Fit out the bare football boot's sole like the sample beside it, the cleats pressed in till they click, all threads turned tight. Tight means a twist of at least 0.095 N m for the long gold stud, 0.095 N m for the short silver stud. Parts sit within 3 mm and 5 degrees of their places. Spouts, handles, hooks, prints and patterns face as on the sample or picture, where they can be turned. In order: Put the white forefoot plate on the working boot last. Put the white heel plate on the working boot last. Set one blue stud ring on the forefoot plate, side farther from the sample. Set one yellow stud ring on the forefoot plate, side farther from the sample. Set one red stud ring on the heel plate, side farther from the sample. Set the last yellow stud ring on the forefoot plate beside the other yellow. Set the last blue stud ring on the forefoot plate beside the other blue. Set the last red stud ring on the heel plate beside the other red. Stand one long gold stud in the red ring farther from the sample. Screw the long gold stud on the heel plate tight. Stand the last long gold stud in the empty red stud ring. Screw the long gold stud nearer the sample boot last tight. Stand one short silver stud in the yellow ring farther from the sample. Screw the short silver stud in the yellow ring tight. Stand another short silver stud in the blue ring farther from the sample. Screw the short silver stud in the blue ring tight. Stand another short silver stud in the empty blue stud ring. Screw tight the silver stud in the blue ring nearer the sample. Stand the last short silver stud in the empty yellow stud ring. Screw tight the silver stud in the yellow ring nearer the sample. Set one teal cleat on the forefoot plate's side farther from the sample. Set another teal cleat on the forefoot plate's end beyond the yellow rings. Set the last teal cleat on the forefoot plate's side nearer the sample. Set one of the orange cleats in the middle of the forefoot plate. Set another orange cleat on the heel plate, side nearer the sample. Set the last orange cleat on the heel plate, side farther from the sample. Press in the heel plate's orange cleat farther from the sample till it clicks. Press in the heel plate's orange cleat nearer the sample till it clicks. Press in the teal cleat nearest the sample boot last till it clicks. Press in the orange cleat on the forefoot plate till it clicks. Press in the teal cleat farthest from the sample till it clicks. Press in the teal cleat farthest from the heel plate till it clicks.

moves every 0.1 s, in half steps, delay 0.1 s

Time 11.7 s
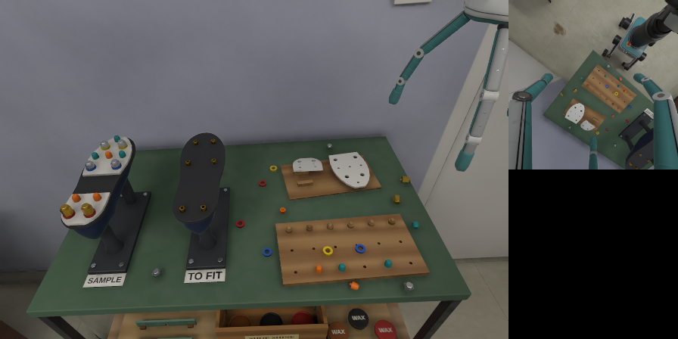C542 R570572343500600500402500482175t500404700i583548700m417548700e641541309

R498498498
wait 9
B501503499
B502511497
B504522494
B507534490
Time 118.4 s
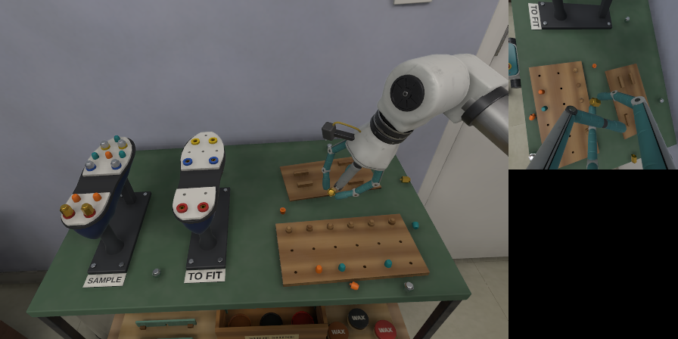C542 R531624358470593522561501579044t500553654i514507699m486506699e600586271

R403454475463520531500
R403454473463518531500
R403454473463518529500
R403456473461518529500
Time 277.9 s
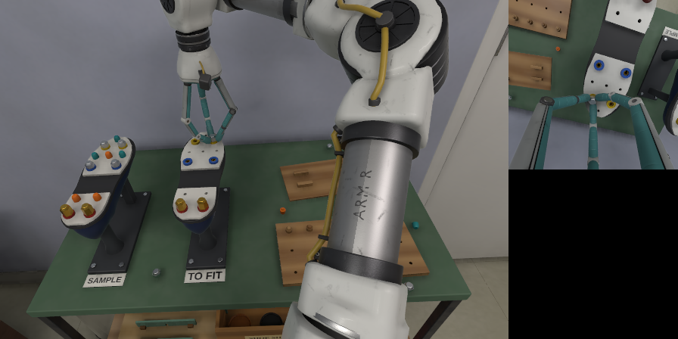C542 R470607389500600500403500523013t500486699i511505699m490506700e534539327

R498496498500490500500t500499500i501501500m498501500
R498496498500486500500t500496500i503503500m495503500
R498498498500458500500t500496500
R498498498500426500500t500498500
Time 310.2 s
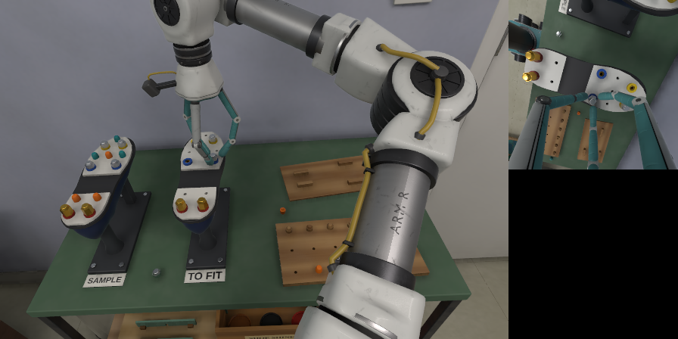C542 R472606372500600500509500600024t500481699i516509699m485509699e548557332

R498500498500412500500
R498498498500450500500
hold
hold
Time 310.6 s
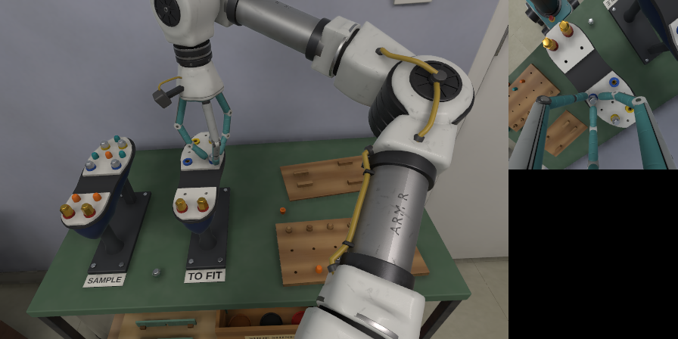C542 R472606372500600500462500593024t500481699i516509699m485509699e548558332

R498498498
hold
R498498498500502500500t500504500i496498500m503498500
R498498498500504500500
R498498498500508500500t500504500i496498500m503498500
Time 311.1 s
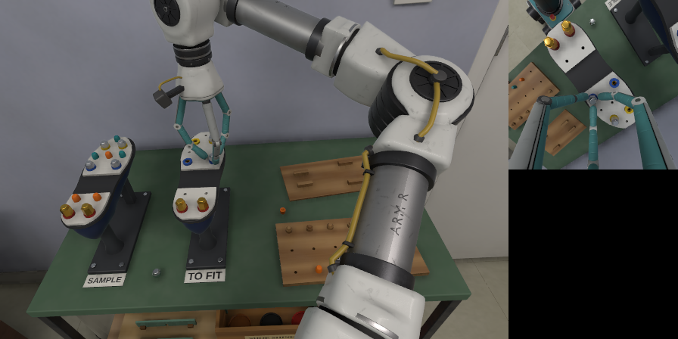C542 R472606372499600500461500592019t500484699i514508699m486508699e548558333

R498498498500510500500t500504500i496498500m503498500
R498498498500526500500t500499500i496498500m503498500
R498498498500556500500t500499500i501500500m503498500e502488494
R498498498500592498500t500505499i495497498m504498499
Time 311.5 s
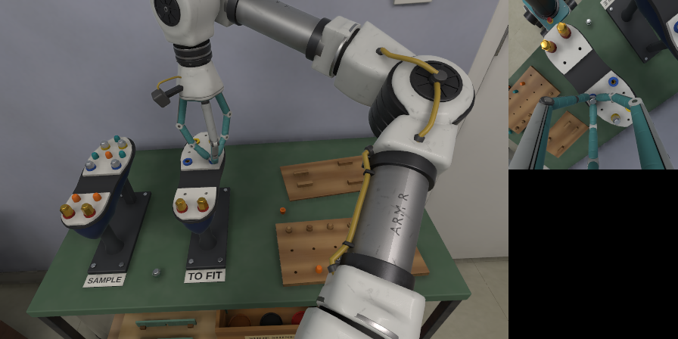C542 R472606372499600500469500595014t500485700i511507700m489506699e548558332

R498498496500620498500t500514495i485491493m514492494
R498498496500636500500t500517494i479488491m519489491
R498498498500644500500t500516494i479488491m520488491e504482488
R498496498500648500500t500517493i477486489m522487489
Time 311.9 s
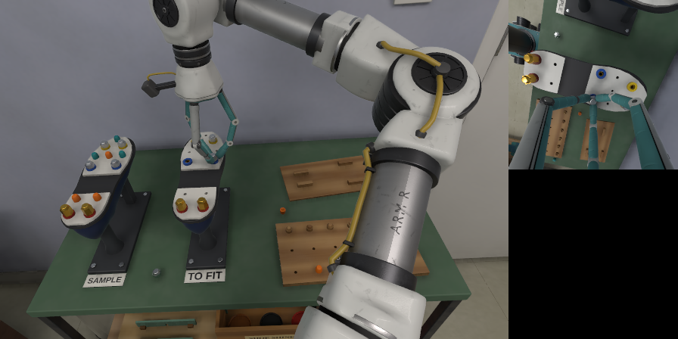C542 R472606372500600500532500595011t500488699i510506699m490506699e548555331

R498496498500648500500t500520493i475485488m525485488
R496496498500650500500t500521492i474485487m526485487e498474486
R498496498502650500500t500520492
R496496498500650500500
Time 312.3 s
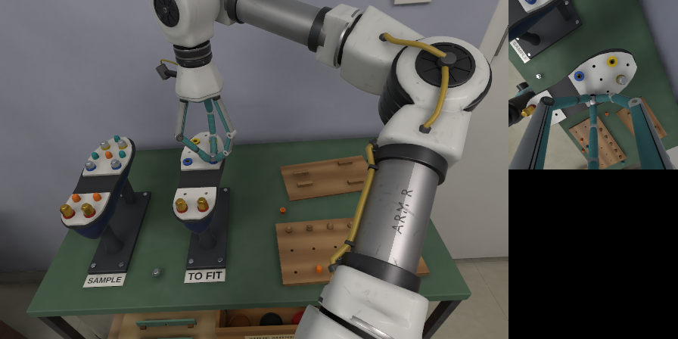C542 R472606372500600500591500542010t500488698i509506699m491506699e548551329

R498496498500648500500
R496496500500648500500e496474486
R496496500500648500500
R496496498502650498500
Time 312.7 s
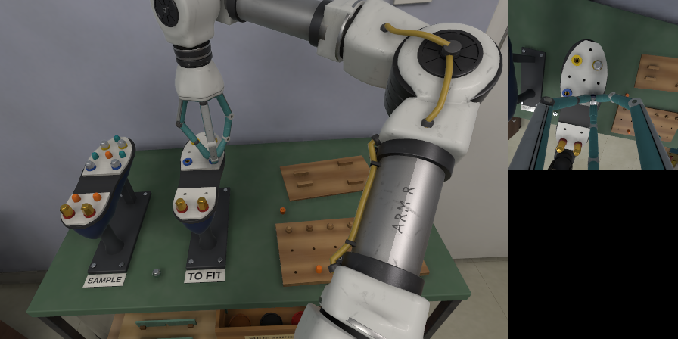C542 R472606372500600500593500462010t500488698i509506699m490506699e548547326

R498498500502650500500e495472484
R498496500500650500500
R498496500500648500500
R498498500500648500500e489468482
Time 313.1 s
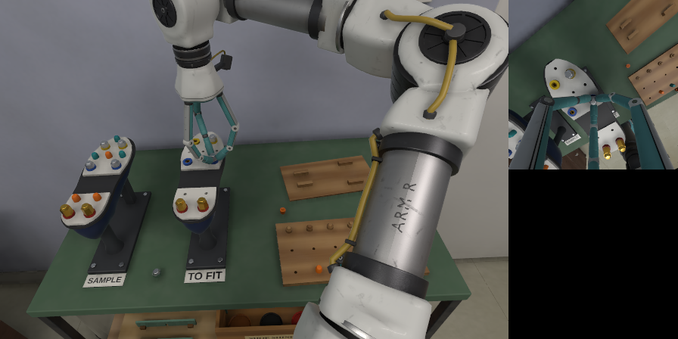C542 R472607372500600500536500407010t500489698i509506699m491507699e547542323

R498496500500648498500e493474484
R498496498500650498500e494486492
R498498500500650500500
R498498500500650500500e500502502
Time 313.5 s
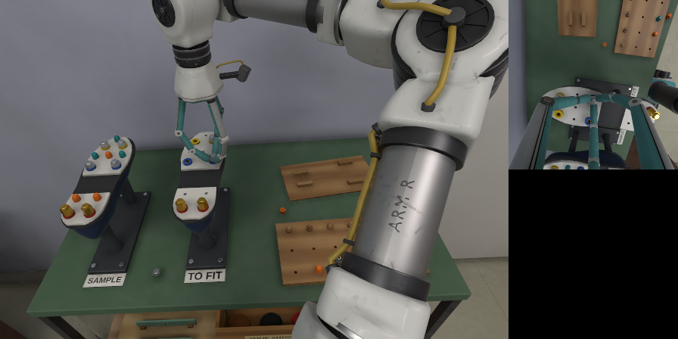C542 R472607372500600500456500410010t500489698i510506699m491507699e545537321

R498496500500650500500
R498496500500644498500e502508506
R498496500500634498500t500519493i473485487m526483486
R498498498500606498500
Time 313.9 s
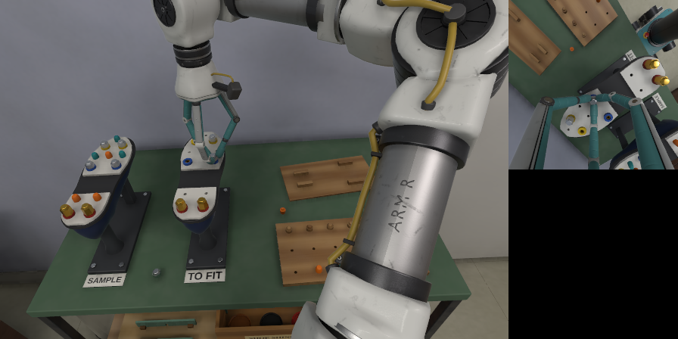C542 R472607372500600499405500469010t500489698i510506699m491507699e545536320

R498496498502568500500
hold
Ri472485487m526484487
Rt500517494i474487488m523486488
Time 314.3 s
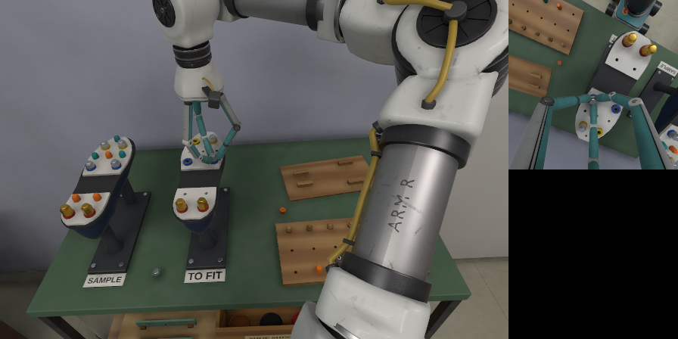C542 R472607372500600500400500507010t500488698i510506699m491506698e545536320

Rt500519493i472486487m526484487
Rt500514495i478489491m520488491
R498498500500496500500t500505498i493496497m507496497
R498498500500494500500t500499500i501500500m499500500
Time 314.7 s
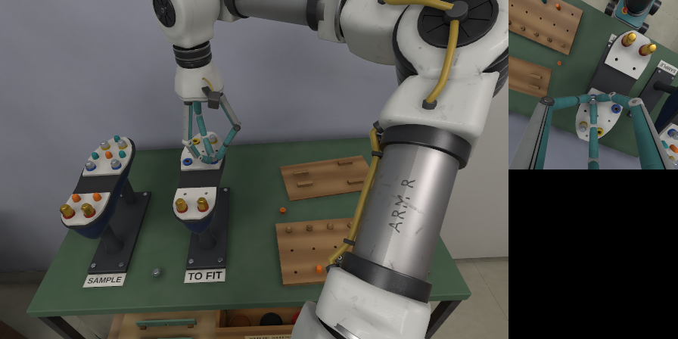C542 R472607372500600500400500508010t500488698i510507699m491506699e545536319

R498498500500492498500t500499500m499501500
R498498498500490498500t500499500i501501500m499501500
R498498498500490498500t500498500i501501500m498501500
R498498498500486500500t500497500i502501500m498501500
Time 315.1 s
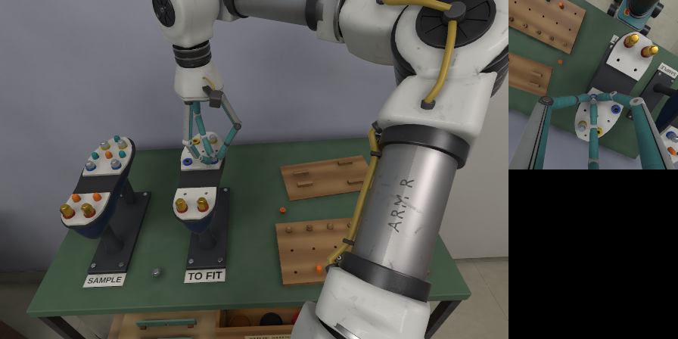C542 R472607372500600500400500503015t500486699i512508699m489507699e545536320

R498498498500460500500t500498500
R498498498500426500500i502501500m498501500
R498498498500392500500t500499500m497501500
R498498498500370500500t500499501i502500500
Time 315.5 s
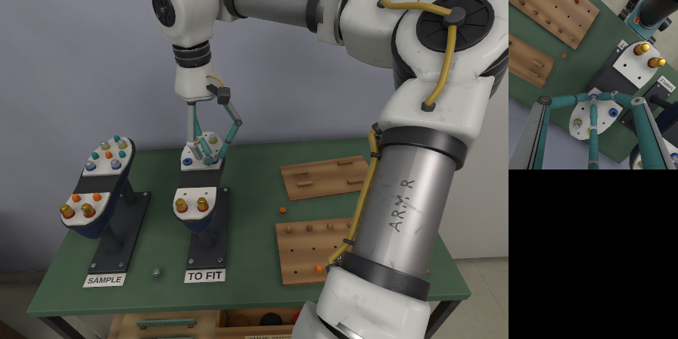C542 R472607372500600500402500479020t500483699i514509699m487509699e545537321

R498498498500358500500t500499501i501500500e509534520
R498496496500354500500
R498496496500352500500t500499500
R498498496500350500500m499500501
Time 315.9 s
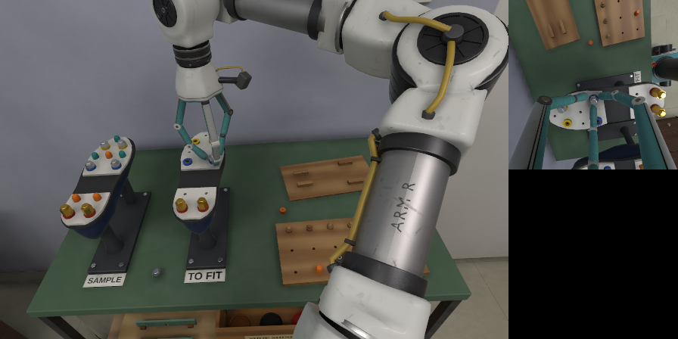C542 R472607372500600500444500417023t500482700i516509699m485509699e547542324

R498498498500350500500
R498498498502350500500e507532516
R498498498502350500500
R498498498502350500500
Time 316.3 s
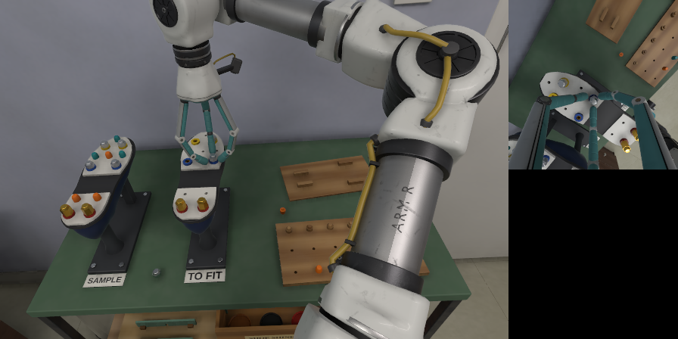C542 R472607372500600500523500403024t500481699i516509699m484509700e548548327

R498498498500350500500
R498498500500350500500e503530516
R498498498500350500500
R498496498500350500500
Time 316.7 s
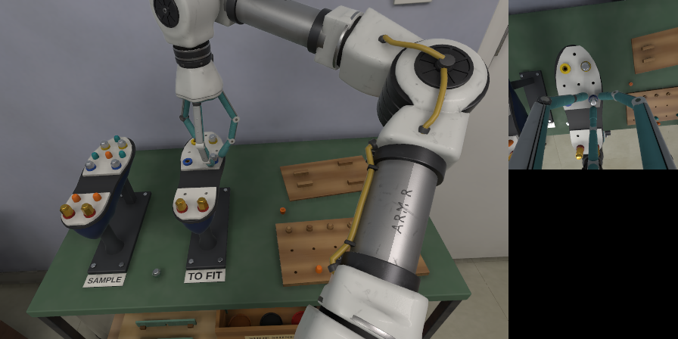C542 R472607372500600500587500451024t500481699i516509699m484509700e548552329

R498498496500352500500
R498498498500352500500e500524512
R498498498502350500500
R498496498502350500500e502510504
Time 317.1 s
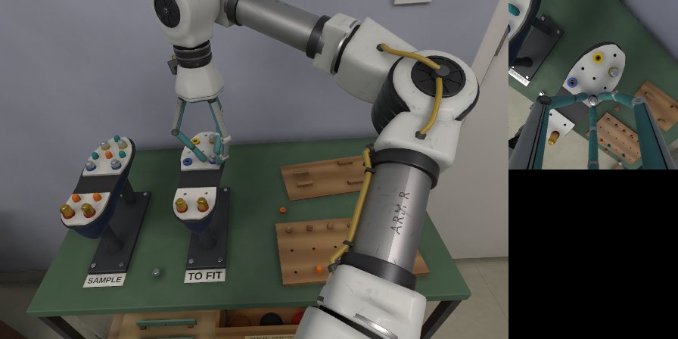C542 R472607372500600500595500530024t500481699i516509699m484509700e548556331

R498498498502350500500e500502502
R498500498500350500500
R498496498500350500500e500508504
R498496498500352500500e498500502
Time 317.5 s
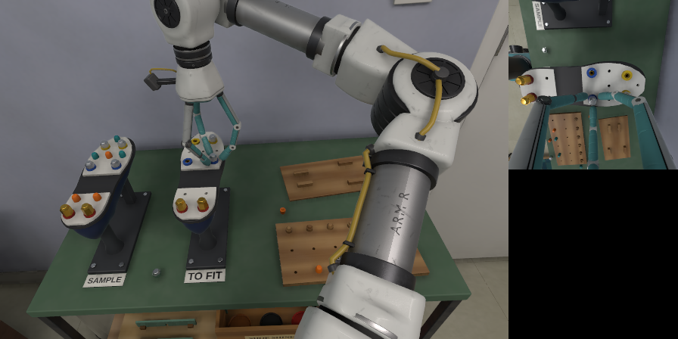C542 R472607372499600500543500590024t500481699i516509699m484509700e548557332

R498498498500360500500
R498498498500374500500e500504502
R498496496500412500500
R498498498
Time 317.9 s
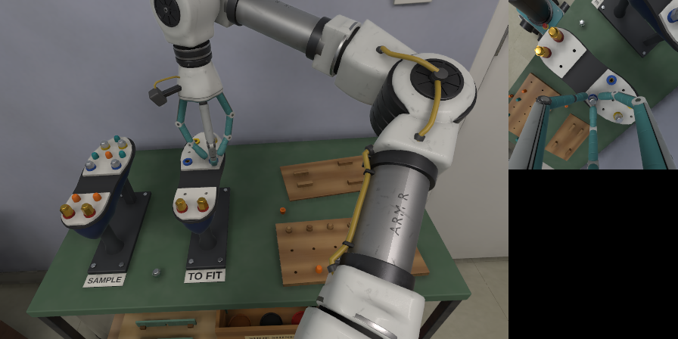C542 R472607372499600500470500595024t500481699i516509699m484509700e548557332

R498498498
hold
R498498498500498500500
hold
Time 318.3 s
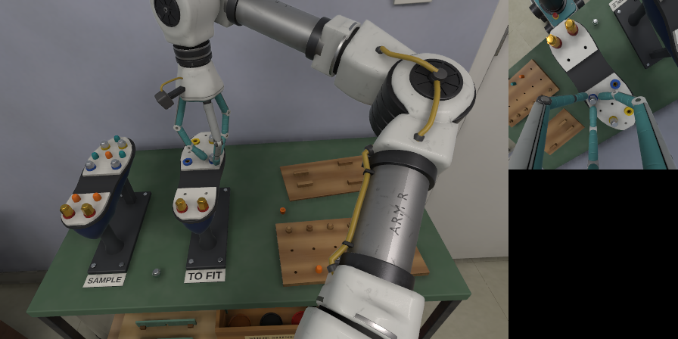C542 R472607372500600499457500590024t500481699i516509699m484509700e548558332

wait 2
R498498498502504500500t500505500i496498500m505497500
R498498498502506500500
R496498498500508500500t500505500i496498500m505497500
R496498498500514500500t500501500i496497500m505497500
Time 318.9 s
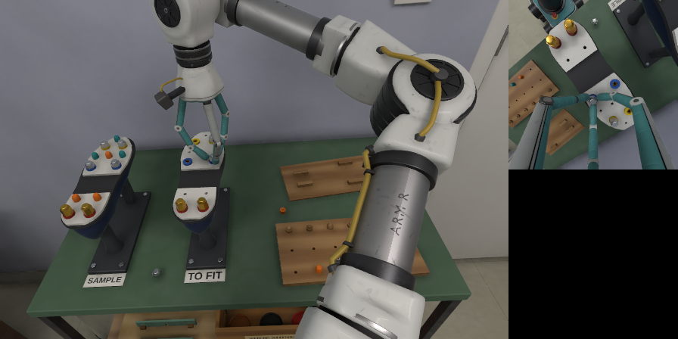C542 R472607372499600500458500591016t500485700i512507699m488507700e548558332

R496498498500542498500i496497500m505497500
R498498498500574498500t500501500i499500500m502499499
R498498496500608500500t500510497i490495496m512493495
R498498496500630500500t500518493i480489490m522487489e504482490
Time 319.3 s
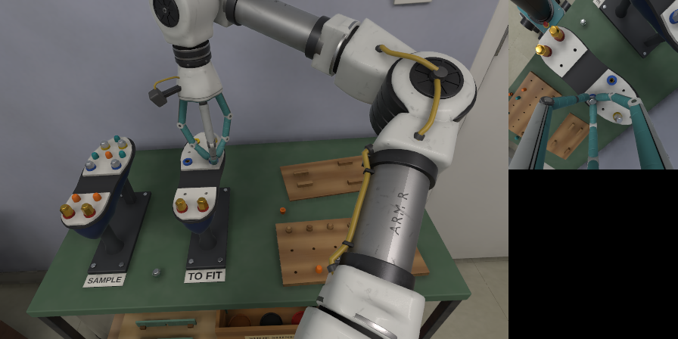C542 R472607372500600500482500598014t500486700i511506700m489506700e548557332

R498498498500642500500t500523490i473484486m529483485
R496496498500648500500t500522491
R496496498500650500500t500520492e502476486
R496496498502652500500
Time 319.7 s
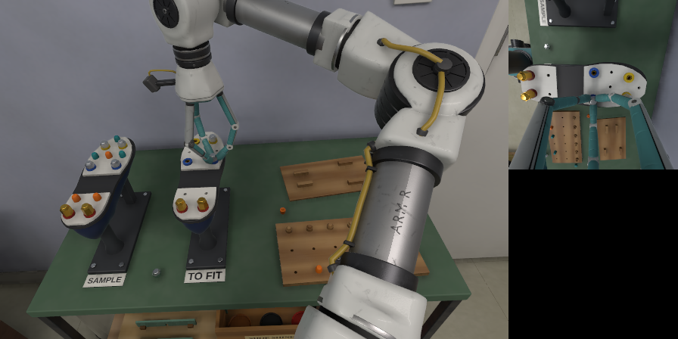C542 R472607372500600500555500583010t500488698i509506699m490506700e548554330

R496496498502652500500
R496496498500652500500e496476488
R496496498500650500500
R496496498500650500500
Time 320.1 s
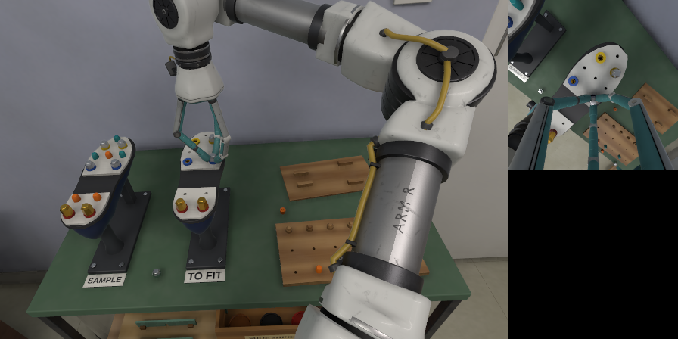C542 R472607372500600500599500515010t500489698i509506699m491506700e548549328

R496496498502650500500e497472484
R496496498502650500500
R496496498502650500500
R496496500500650500500e491470484
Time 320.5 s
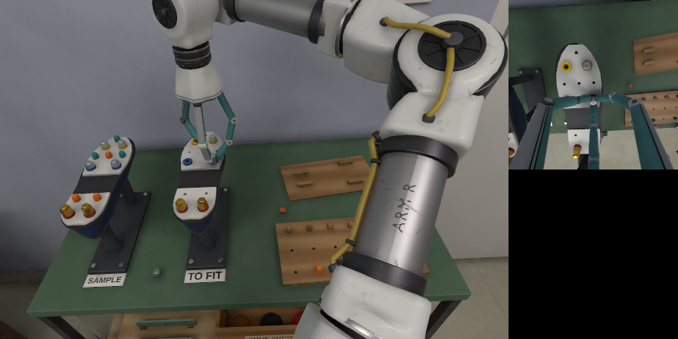C542 R472607372500600500578500438010t500489698i509506699m491506700e547545325

R496496500500652500500
R496496500500652500500
R496496500502652500500t500519493m528481485
R496496498502650500500e494486492
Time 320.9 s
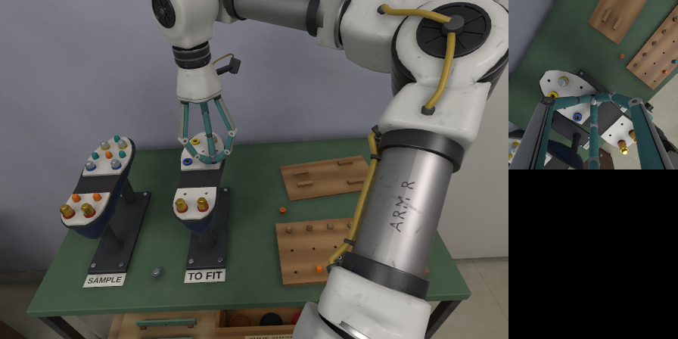C542 R472607372500600500507500400010t500489698i510506699m491507700e546539322

R496496500502650500500
R498496500500650500500e500502502
R498496500500650500500e500502502
R498496500500650500500i472485487m527481486e504510506
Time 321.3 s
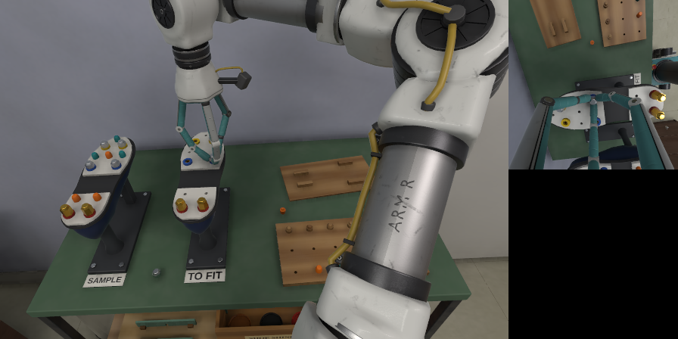C542 R472607372500600500432500427010t500488699i510506699m491506699e545537320

R498496500500642500500
R498496500500626500500
R498496498500588500500
R498496498500550500500
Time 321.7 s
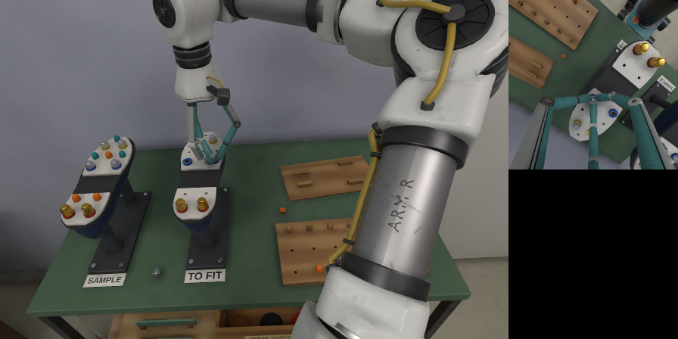C542 R472607372500600499400500494010t500488699i510506699m491506700e545536320

hold
Rt500517494i476488489m523485488
Rt500513496i480490491m519487491
hold
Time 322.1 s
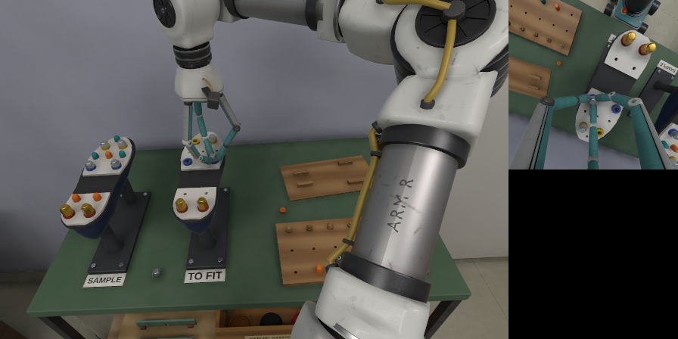C542 R472607372500600499400500508010t500488699i510506699m491506700e544535319

Rt500514495
R498498498500498498500t500507498i490495496m510493496
R498498498500496498500t500501500i500500501m501500500
R498498498500492500500t500499500i501500500m499501500
R498498498500490500500t500499500i501501500m499501500
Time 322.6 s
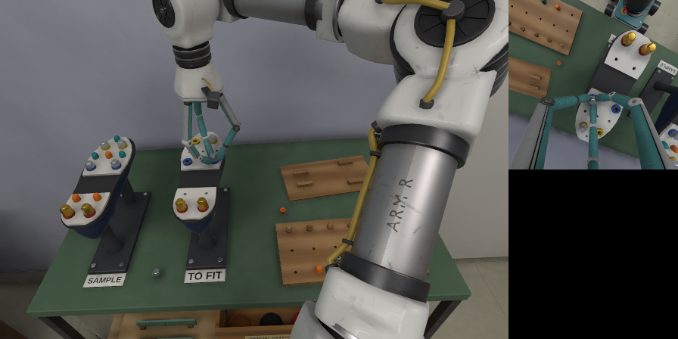C542 R472607372500600499400500508012t500487699i511506700m490506700e544535320

R498498498500490500500t500498499i501501499m499501499
R498498498500490500500t500498499i502501499m498501499
R498498498502474500500t500496500i504502500m495503500
R498498498502444500500m496502500
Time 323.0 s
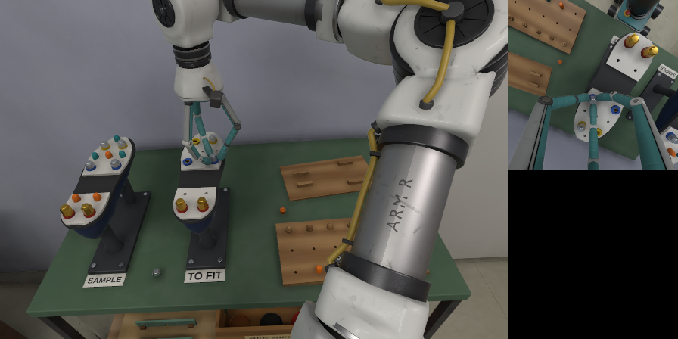C542 R472607372500600499400500503017t500484699i512508699m488507699e544536320

R498498498500408500500
R496496498500380500500m499500500
R498498498500364500500e511534520
R498498498500356500500
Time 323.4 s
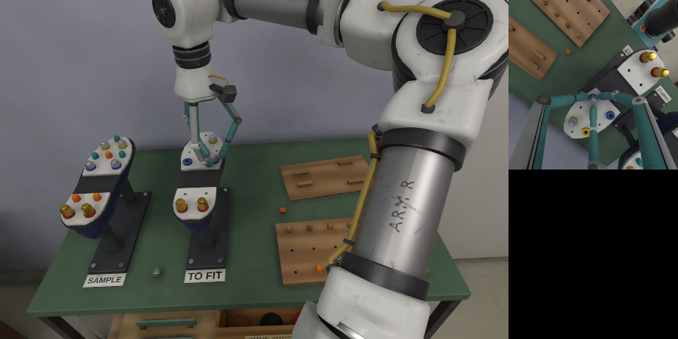C542 R472607372500600500407500463024t500481699i516509699m484509699e546539322

R498498496500352500500
R498498498502350500500
R498498498502350500500e505534520
R498498498502350500500
